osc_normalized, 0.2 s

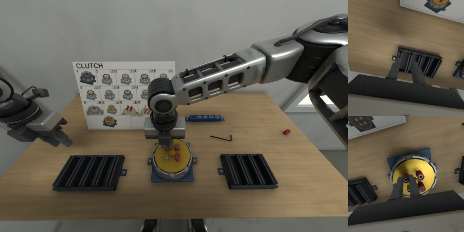R 321 25 948, 0 0 -100, 1 -100 0, 17. L 310 360 982, 0 0 -100, 0 -100 0, 30. Base. Head 0 47. Camera 120 0 1311, 68 0 -73, 0 -100 0

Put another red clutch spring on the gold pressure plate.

[-0.001, 0.000, 0.000, -0.002, -0.013, 0.000, 0.43, 0.000, 0.000, 0.000, 0.000, 0.000, 0.000, 0.45, 0.000, 0.000, 0.000, 0.000, 0.000]
